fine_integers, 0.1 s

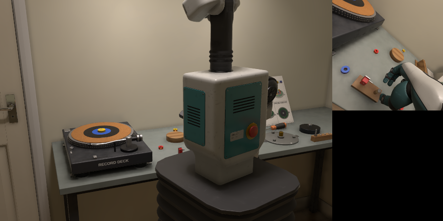R 482 -297 90, 0 0 -100, 97 -23 0, 27, tips 15 26 125, 23 67 126, 6 68 125, -10 40 66, -21 39 60. Base. Camera -726 698 716, 78 -55 -29, -58 -82 -1
48233,-29678,8959,-24614,-19497,2,2665,1523,2586,12456,2343,6745,12561,627,6758,12544,-961,4017,6627,-2133,3888,5980,0,0,0

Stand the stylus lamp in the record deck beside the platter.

48212,-29722,8694,-24611,-19481,4,2672,1538,2546,12405,2340,6779,12502,626,6804,12506,-962,4017,6638,-2107,3872,6021,0,-4,1
